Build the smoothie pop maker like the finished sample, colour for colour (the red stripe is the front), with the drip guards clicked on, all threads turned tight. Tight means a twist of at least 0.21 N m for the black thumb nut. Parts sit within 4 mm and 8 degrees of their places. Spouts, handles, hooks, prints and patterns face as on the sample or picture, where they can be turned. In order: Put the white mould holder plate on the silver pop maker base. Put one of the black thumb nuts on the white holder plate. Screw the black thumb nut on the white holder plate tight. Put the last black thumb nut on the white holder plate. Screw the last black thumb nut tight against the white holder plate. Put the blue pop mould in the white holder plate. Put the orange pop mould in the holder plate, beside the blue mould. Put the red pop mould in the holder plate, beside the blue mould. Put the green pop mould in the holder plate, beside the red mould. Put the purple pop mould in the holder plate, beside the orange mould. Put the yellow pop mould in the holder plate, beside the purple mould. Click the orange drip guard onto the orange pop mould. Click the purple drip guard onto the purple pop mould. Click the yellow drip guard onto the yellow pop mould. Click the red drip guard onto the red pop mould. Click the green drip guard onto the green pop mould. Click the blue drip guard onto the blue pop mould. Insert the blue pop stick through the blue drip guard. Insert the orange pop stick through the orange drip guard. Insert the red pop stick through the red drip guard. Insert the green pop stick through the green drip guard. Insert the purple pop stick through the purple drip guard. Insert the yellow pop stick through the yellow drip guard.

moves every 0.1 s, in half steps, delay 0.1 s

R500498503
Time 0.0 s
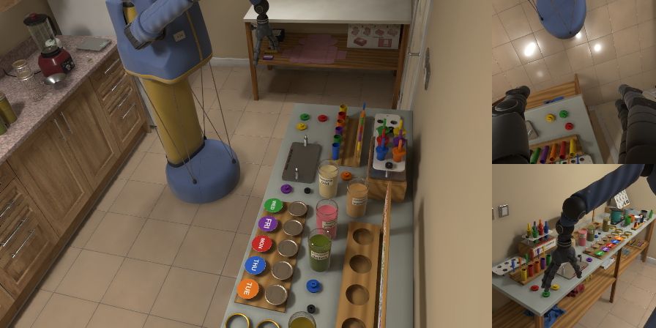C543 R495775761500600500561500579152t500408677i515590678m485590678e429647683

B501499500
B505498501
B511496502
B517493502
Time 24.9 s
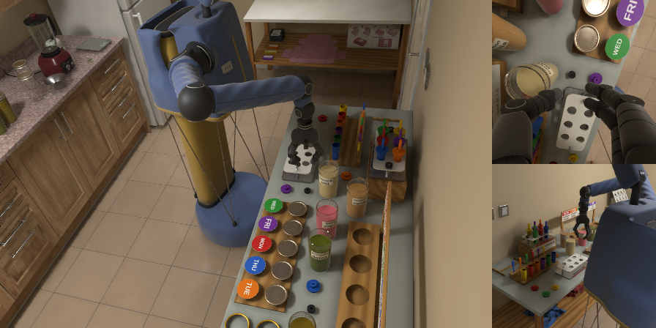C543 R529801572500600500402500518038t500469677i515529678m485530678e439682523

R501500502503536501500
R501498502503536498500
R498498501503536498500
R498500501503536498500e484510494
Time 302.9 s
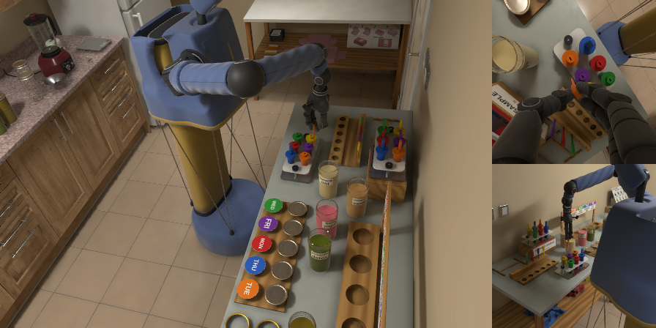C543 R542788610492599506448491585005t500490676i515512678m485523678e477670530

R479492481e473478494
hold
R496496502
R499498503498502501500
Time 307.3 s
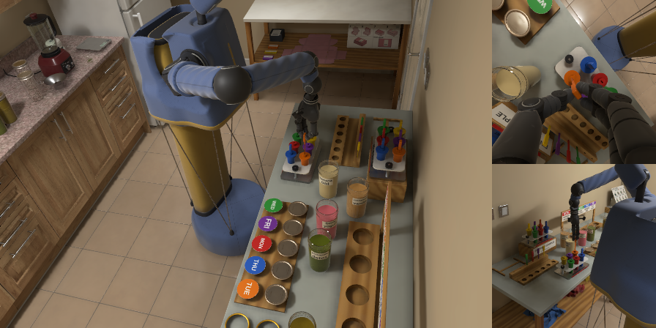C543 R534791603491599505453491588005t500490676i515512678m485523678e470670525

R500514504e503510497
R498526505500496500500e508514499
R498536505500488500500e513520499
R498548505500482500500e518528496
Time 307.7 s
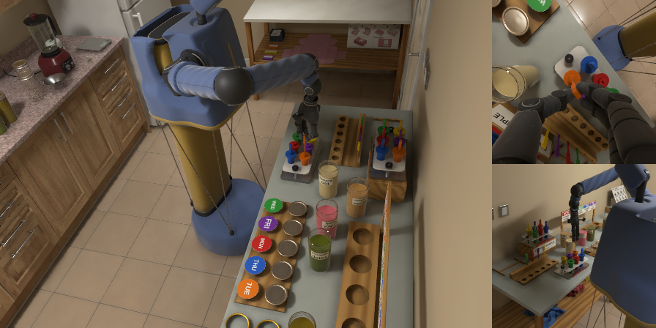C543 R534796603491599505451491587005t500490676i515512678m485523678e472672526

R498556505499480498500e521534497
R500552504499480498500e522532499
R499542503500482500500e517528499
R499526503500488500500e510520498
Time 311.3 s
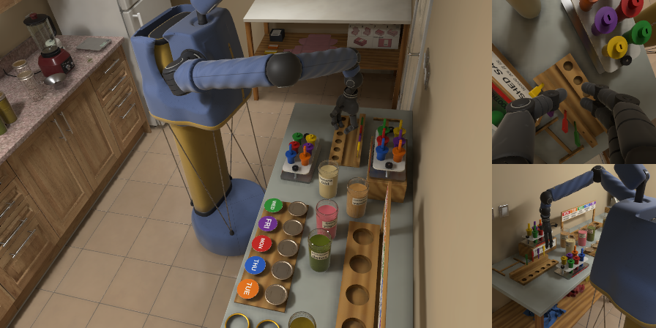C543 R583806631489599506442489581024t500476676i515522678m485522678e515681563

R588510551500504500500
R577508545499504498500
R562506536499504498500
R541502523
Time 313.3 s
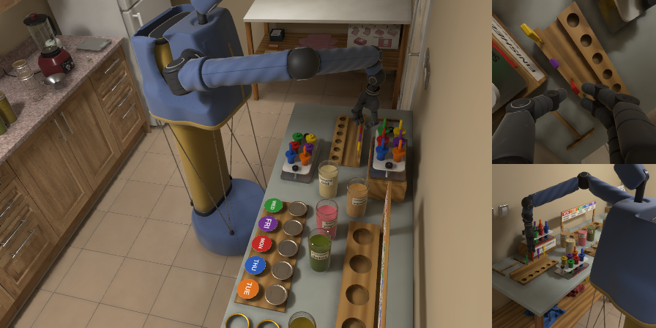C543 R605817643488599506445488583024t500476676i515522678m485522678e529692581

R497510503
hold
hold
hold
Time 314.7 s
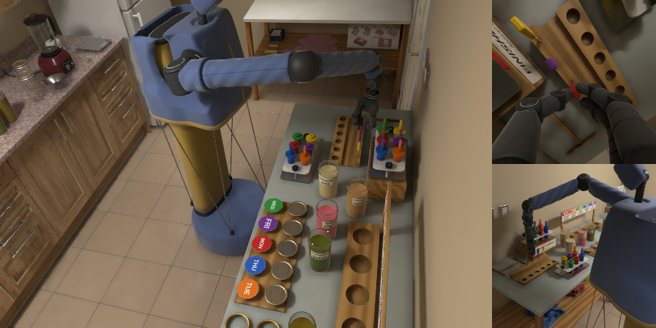C543 R604819643489599506445488583006t500488676i515511678m485522678e529693581

Rt500513495
Rt500514494
hold
R499496503
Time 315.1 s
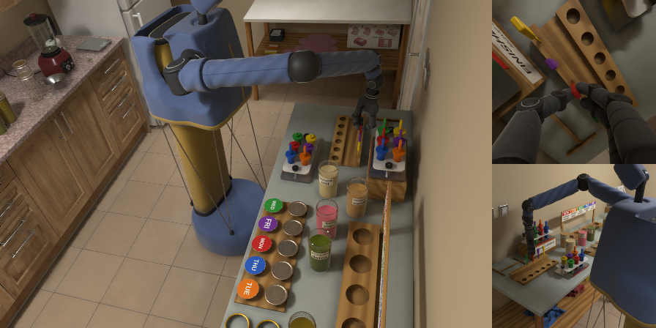C543 R604820643489599506445488583005t500490676i515512678m485522678e529693581

R499488503
R499476503
R498458501
R496446502
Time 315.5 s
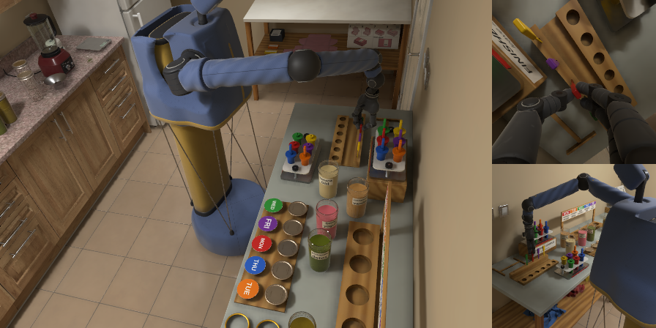C543 R604815643489599506445489583005t500490676i515512678m485522678e528690580

R489444500
R475452498500502500500
R450454491
R426456487
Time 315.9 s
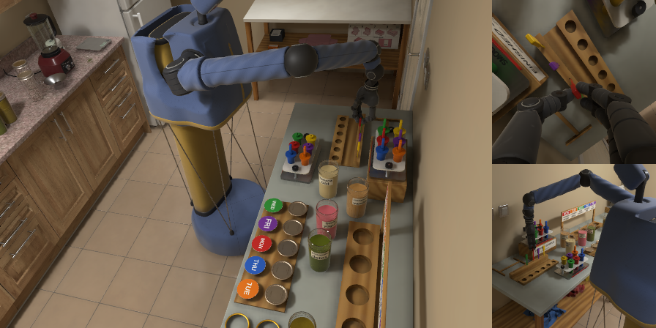C543 R599805642489599506446489583005t500490676i515512678m485522678e523683575

R408456484500500500500e452466436
R398458482500502500500e444462433
R394458483500502500500e441470432
R394460483e443478436
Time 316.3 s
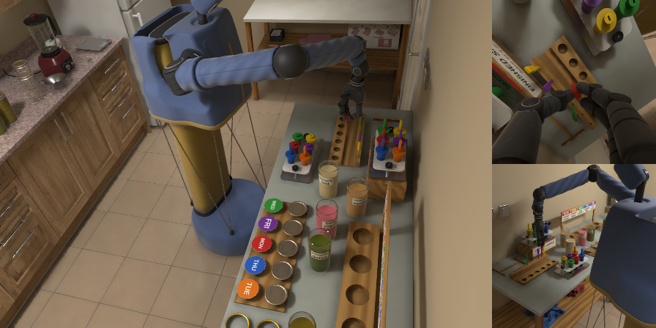C543 R581797639491599506447490584005t500490676i515512678m485522678e511676561

R393460481499502503500e442478438
R393462481e439476442
R394462483
R394462483501502502500
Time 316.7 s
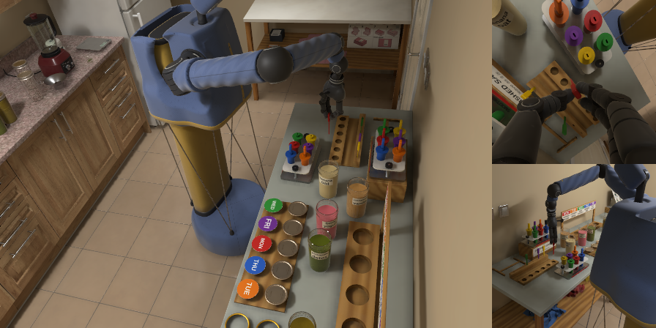C543 R559789634491599506447491585005t500490676i515512678m485522678e498670548

R394466483
R396476483
R408492486499500503500e450494461
R428508490e465502470
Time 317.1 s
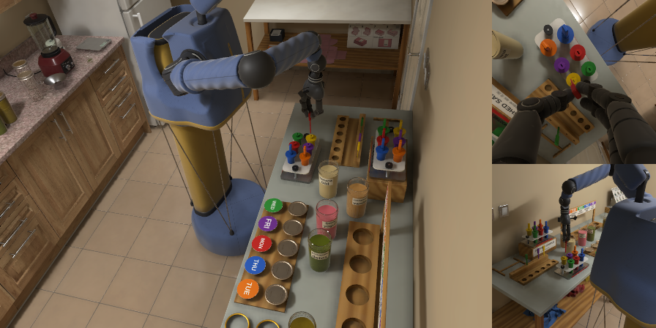C543 R535783629492600506448491585005t500490676i515512678m485522678e485667537

R457516497499502503500e482510479
R480520500
R495512502
hold
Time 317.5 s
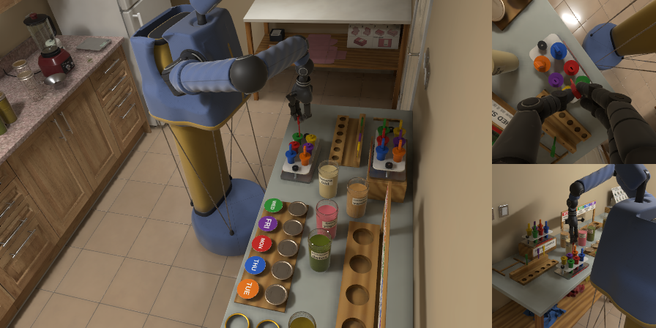C543 R529787628492599505449491586005t500490676i515512678m485522678e483669535

hold
hold
R499498503
hold
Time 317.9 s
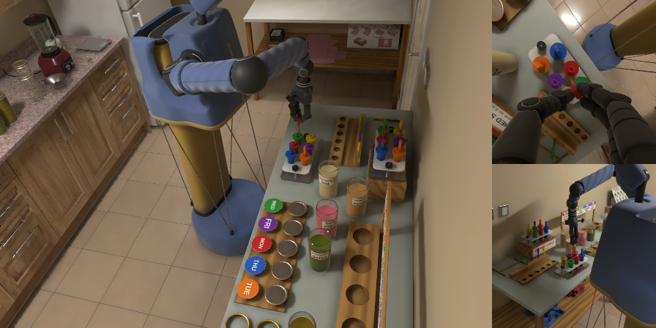C543 R529787628491599506449491586005t500490676i515512678m485522678e483669535

hold
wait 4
R493500499500498500500
R487502495
R477504488501498502500
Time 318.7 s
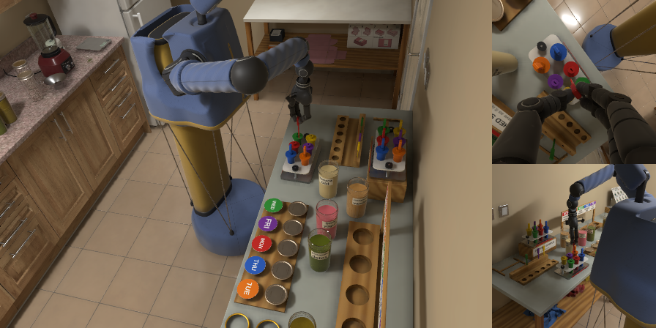C543 R528788628491599506448491585005t500490676i515512678m485522678e482669534

R471508484501496502500
R475510487
R484508494
R494504501499500503500
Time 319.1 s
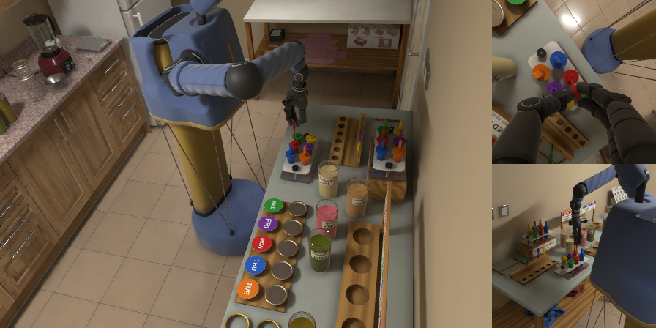C543 R523790624490599506447490584005t500490676i515512678m485522678e479671531

R499500503
hold
hold
hold
hold
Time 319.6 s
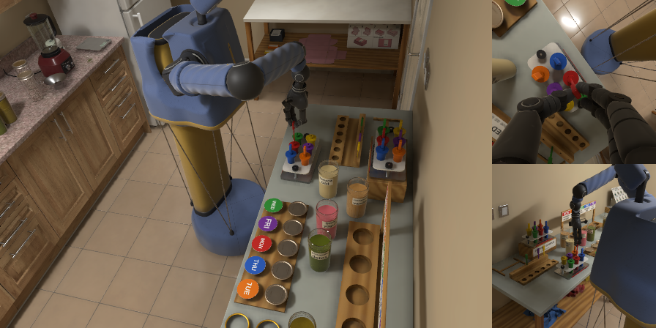C543 R523790624489599506447489584005t500490676i515512678m485522678e479671531

hold
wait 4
R499504503
R500510504
hold
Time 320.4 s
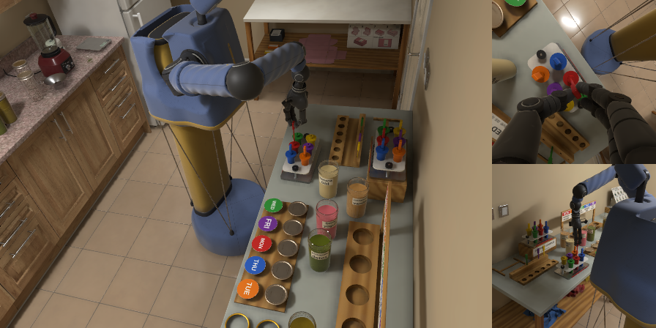C543 R523791624489599506447489584005t500490676i515512678m485522678e480672531

hold
hold
R499498503
R499500503
R499508503
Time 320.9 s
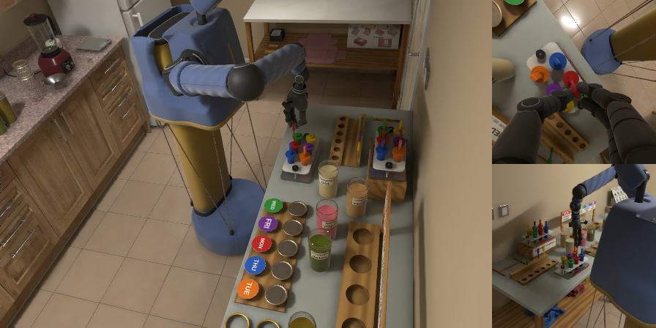C543 R523792624489599506447489584005t500490676i515512678m485522678e480673531

R499520503500498500500
R500540504500494500500e514526496
R500556504499488498500e522534499
R500562504499484498500e523540498
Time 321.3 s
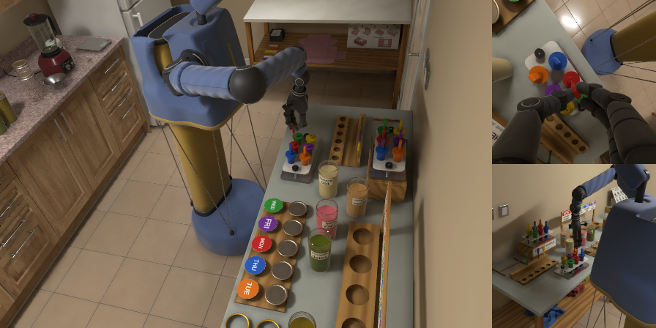C543 R523798625489599506444489582005t500490676i515512678m485522678e483677531

R499560503500484500500e522540499
R497546503500488500500
R497528503
R497510503499498498500
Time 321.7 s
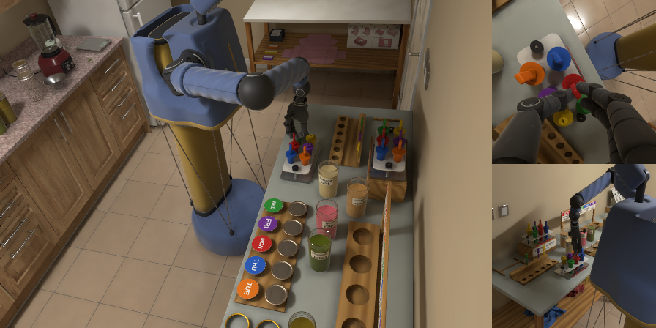C543 R523810625489599504436489576005t500490676i515512678m485522678e488684532

R499502503
hold
hold
Rt500500499i500497499
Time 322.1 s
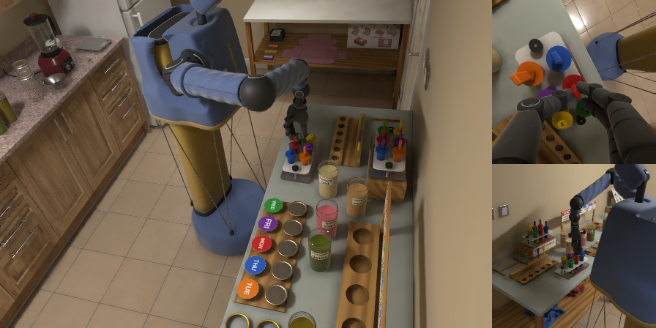C543 R523811625489599504436490576005t500490676i515512678m485522678e488684532

R499498503500498500500t500500499i500499500
Rt500499500i500501500m500501500
Rt500499500i500502500m500503500
Rt500498500i500503500m500504500
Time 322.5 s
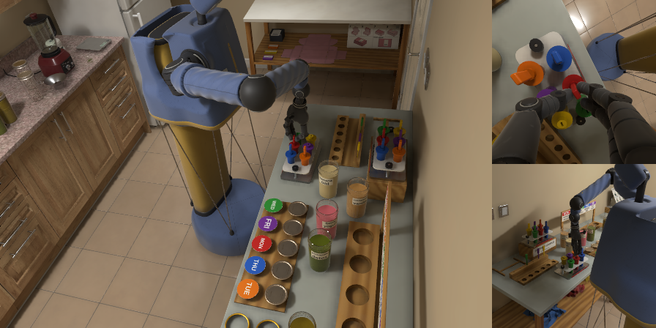C543 R523811625489599504435490576009t500488676i515515679m485524678e488684532

Rt500496500i500504500m500505500
Rt500488500i500509499m500506500
Ri500507499m500502500
Rm500499500
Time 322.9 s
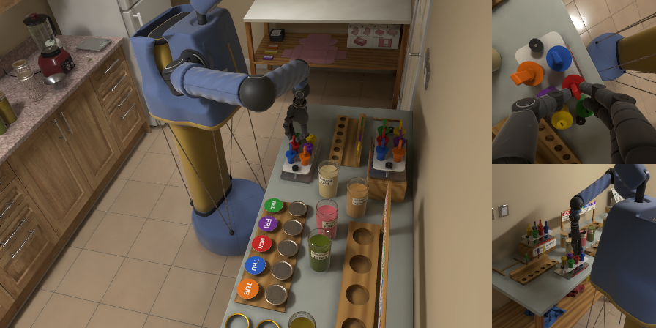C543 R523811625489599504435490576024t500479676i515521678m485529678e488684532

R500494504m500495500
R500484504m500494500
R501472502
R501462502
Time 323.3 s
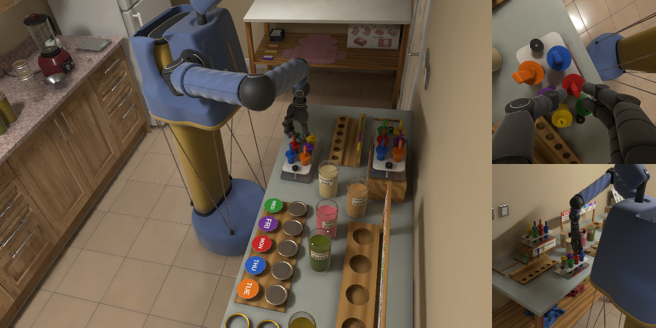C543 R523808625489599504435490576025t500476676i515523678m485524678e487682532

R510460507500502500500
R528470514
R551484521500502500500e524490524
R570494530e540494535
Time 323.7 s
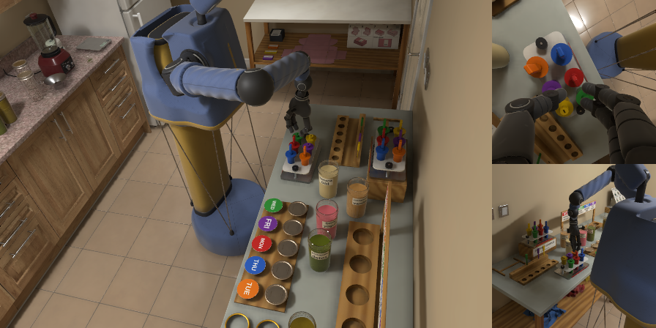C543 R529802627489599505436489576025t500476676i515523678m485523678e489678535

R584498537500502500500
R592504540500504500500
R596506539500504500500
R598508540499504498500
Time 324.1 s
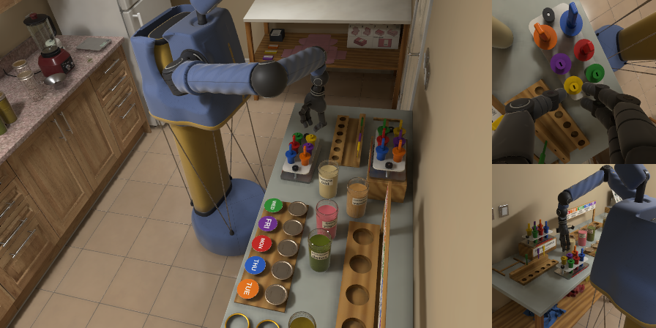C543 R548803634488599505438488578025t500476676i515523678m485523678e501680546

R598508540499504498500e556510558
R597508540499504498500e556512563
R598508540501504497500e551512561
R597508542501504497500e552520564
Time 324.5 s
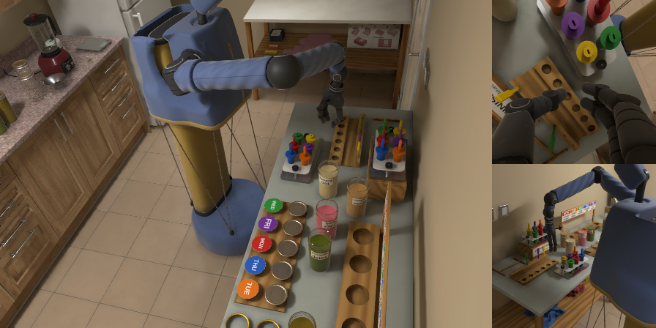C543 R572805643488599506441488580025t500476676i515523678m485523678e513682559

R598508540499504498500e552520569
R598508540498504496500e549518572
R597508540498504496500e549520577
R597508540499504498500e548524579
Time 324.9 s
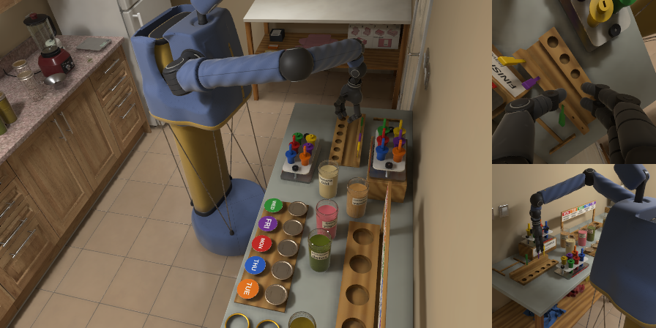C543 R590807651488599506443488581025t500476676i515523678m485523678e524685575

R589508537501504497500e542522575
R575506532
R556504523
R538502516499502498500
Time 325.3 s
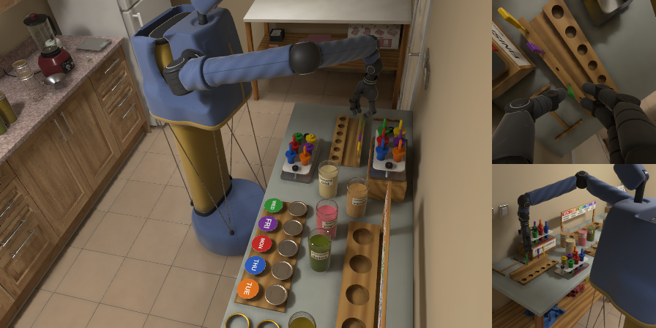C543 R607809657488599507444488582025t500476676i515523678m485523678e531689590

R519500509
R506498504
hold
hold
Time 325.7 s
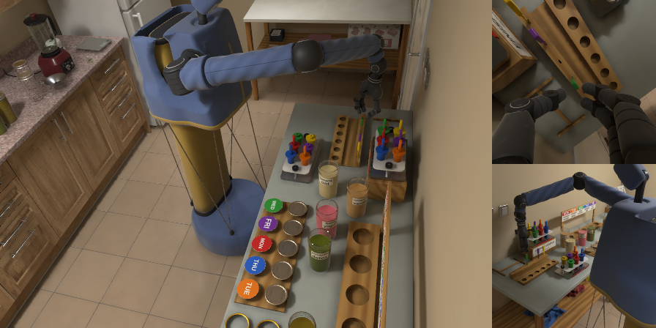C543 R609809658489599507445488583025t500476676i515523678m485523678e532690592

hold
R499498503
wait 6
R498498501
hold
hold
hold
R496508502
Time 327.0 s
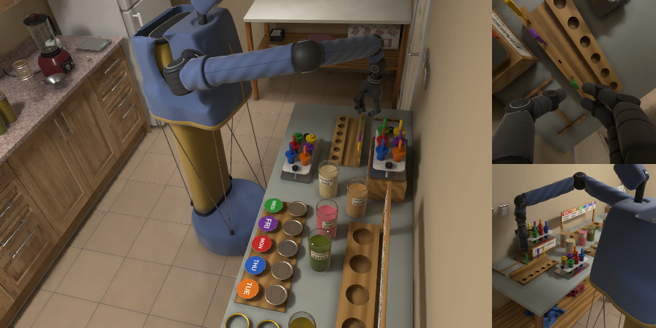C543 R609809658489599507445488583025t500476676i515523678m485523678e532690592

R496518502
R495534502499502498500
R495544504499504498500
R495540504
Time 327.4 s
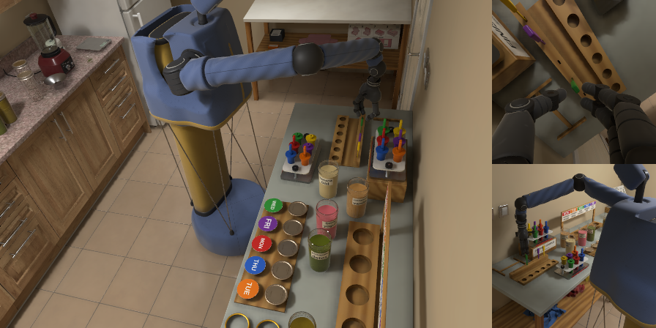C543 R609816658489599506446489583025t500476676i515523678m485523678e533694591

R495526502
R496510502
hold
hold
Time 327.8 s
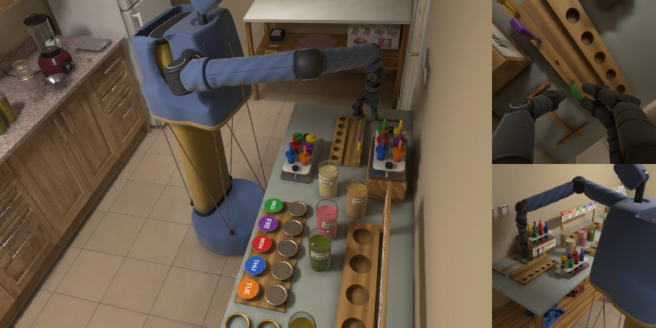C543 R608820658490599506446489584025t500476676i515523678m485523678e534697591

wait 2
Rt500511500i500491500
hold
Rt500512500i500491500
Rt500507499i500491499
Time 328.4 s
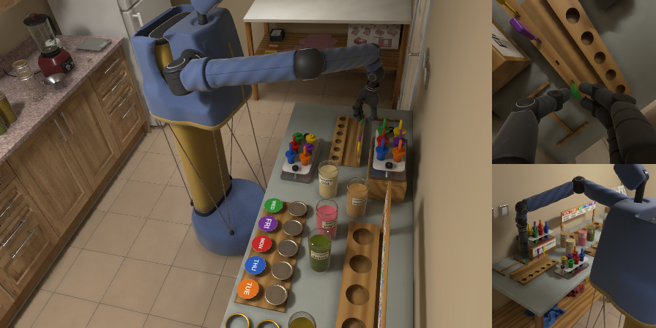C543 R608820658490599507446489584010t500486676i515515678m485523678e534697591

hold
Rt500505499i500490498
Rt500507498i500488496
Rt500509497i500487495
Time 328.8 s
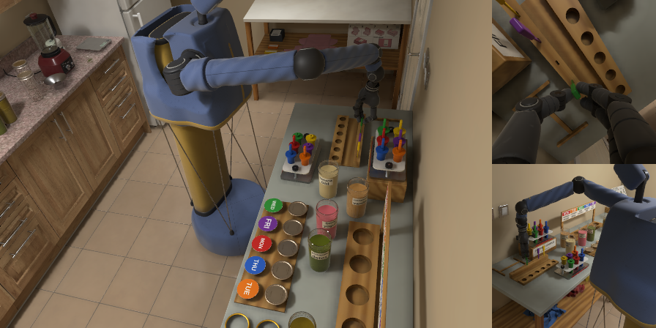C543 R608819658490599507446489584007t500488677i515512678m485523678e534697591

Rt500511496i500485493
Rt500512495
Rt500512494i500484493
hold
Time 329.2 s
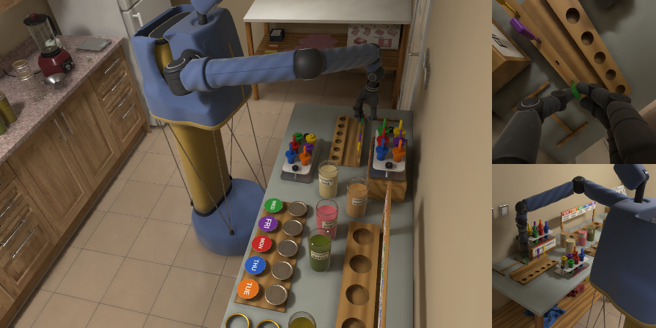C543 R608820658490599507446489584005t500489676i515512678m485523678e534697591

hold
R499488503
R499476503
R498460501
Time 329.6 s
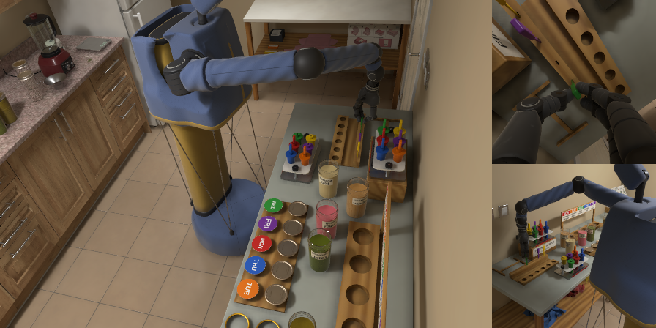C543 R608818658490599507446489584005t500489676i515512678m485523678e533695591

R498450501
R491448500e494470501
R479454498e490468493
R458460494
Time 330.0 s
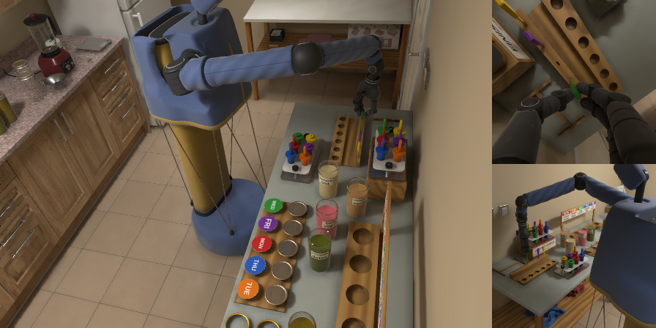C543 R606807658490599506446489584005t500489676i515512678m485523678e531688589

R434466490
R415468485500502500500
R402466482e458470435
R396468483e453446449
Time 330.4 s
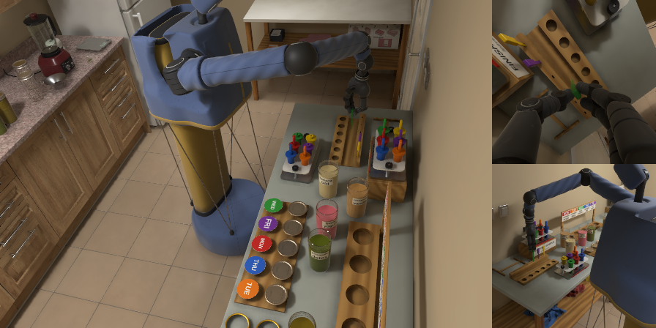C543 R590801655491599506447490584005t500490676i515512678m485523678e523682576

R394470483499500503500e452446451
R395470485499502503500e452462447
R396474483
R395474481
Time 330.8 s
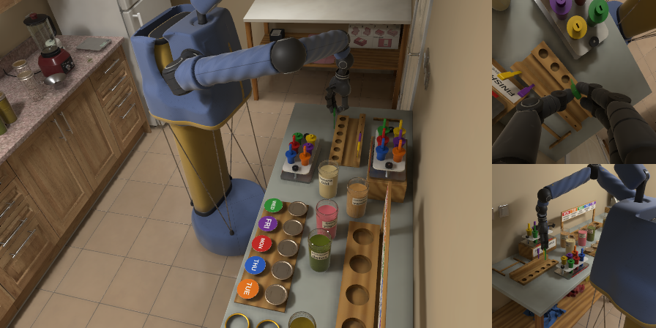C543 R568795651491599506448490585005t500490676i515512678m485523678e512672564

R396472483499500503500
R397472484499502503500
R400474485e451482454
R411476487
